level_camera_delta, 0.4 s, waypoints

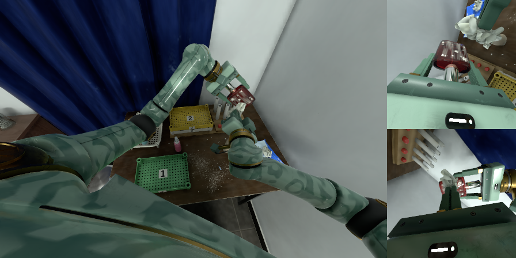R 154 342 329, 14 22 97, -76 -60 25, 2. L 173 322 422, 77 63 -4, -63 77 -9, 76. Base. Head 24 53. Camera 638, 0 79 61, 100 0 0

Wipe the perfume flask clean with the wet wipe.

R520450545500500500501 L500500500516513495490 B500500500 E499500
